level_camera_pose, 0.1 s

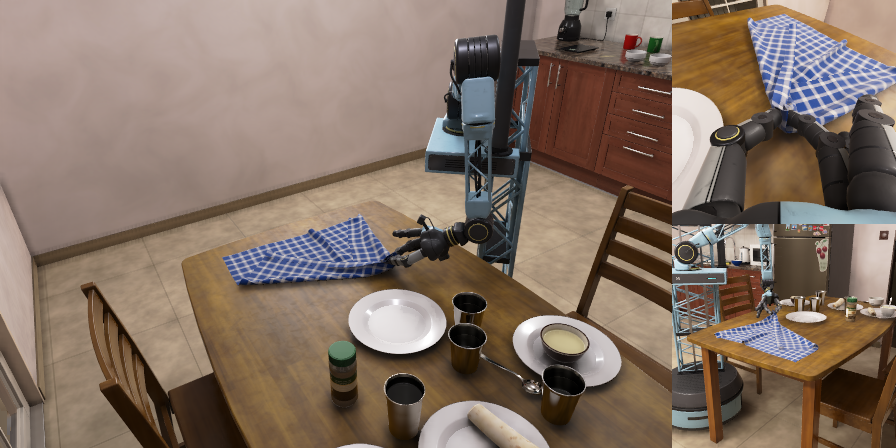R 147 895 1332, -84 50 23, 26 0 97, 0, tips 0 -14 177, 30 103 174, 0 9 180, -30 94 176. Camera 968, -2 50 87, 100 5 0
R537724583416550523526500597000t500500500i500500500m500500500r500500500

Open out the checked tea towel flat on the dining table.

R538729582416550522526501597000t500518492i500506496m500473486
